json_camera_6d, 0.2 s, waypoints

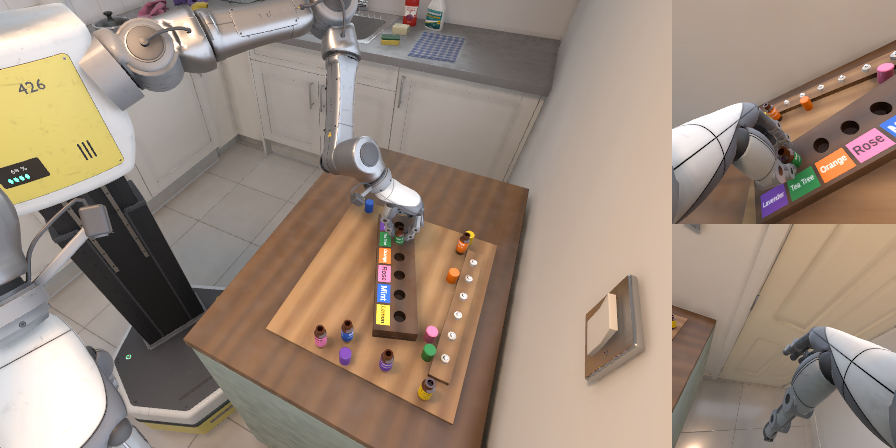R -189 197 326, 0 68 73, 64 56 -52, 104, tips 9 -10 133, 25 112 135, 7 113 135, -11 113 131. L 158 22 845, 3 70 71, -99 -6 11, 15, tips 15 -31 134, 26 -64 136, 7 -60 135, -11 -47 60. Base. Camera 699, 0 -68 -73
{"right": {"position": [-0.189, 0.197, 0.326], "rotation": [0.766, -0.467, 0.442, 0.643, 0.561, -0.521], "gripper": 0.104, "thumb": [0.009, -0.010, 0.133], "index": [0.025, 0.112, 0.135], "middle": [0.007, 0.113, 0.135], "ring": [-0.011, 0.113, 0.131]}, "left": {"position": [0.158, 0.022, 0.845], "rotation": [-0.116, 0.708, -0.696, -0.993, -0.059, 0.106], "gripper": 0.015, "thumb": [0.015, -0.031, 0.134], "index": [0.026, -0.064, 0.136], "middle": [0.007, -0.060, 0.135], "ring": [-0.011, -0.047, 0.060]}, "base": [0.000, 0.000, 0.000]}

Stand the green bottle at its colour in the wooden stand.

{"right": {"position": [-0.189, 0.197, 0.326], "rotation": [0.766, -0.467, 0.442, 0.643, 0.561, -0.521], "gripper": 0.104, "thumb": [0.009, -0.010, 0.133], "index": [0.025, 0.112, 0.135], "middle": [0.007, 0.113, 0.135], "ring": [-0.011, 0.113, 0.131]}, "left": {"position": [0.157, 0.021, 0.844], "rotation": [-0.116, 0.708, -0.697, -0.993, -0.059, 0.105], "gripper": 0.015, "thumb": [0.015, -0.030, 0.134], "index": [0.026, -0.065, 0.136], "middle": [0.007, -0.061, 0.135], "ring": [-0.011, -0.046, 0.060]}, "base": [0.000, 0.000, 0.000]}
